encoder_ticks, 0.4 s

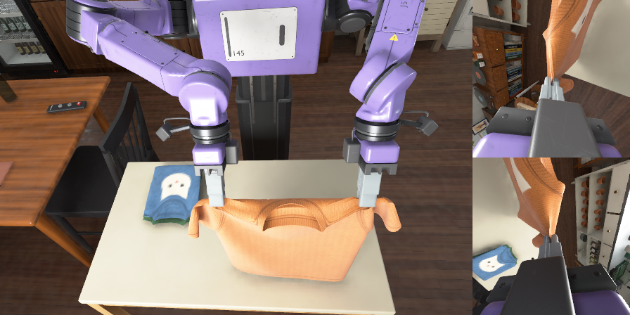R joints 119 24 68 87 -61 -82 -5, 610 -71 392, 42 1 -91, 91 1 42, 4. L joints 152 12 16 97 -24 -44 -48, 606 204 390, 42 1 -91, -91 -1 -42, 4. Torso joints 830. Base. Camera 930 35 894, -64 -12 -76, -7 99 -9
3402,2316,2823,3040,1351,1111,1992,4,3774,2182,2236,3146,1778,1549,1503,4,830,0,0,2048

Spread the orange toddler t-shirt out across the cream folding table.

3402,2316,2822,3041,1350,1112,1994,1,3749,2253,2299,3147,1663,1500,1595,0,830,0,0,2048
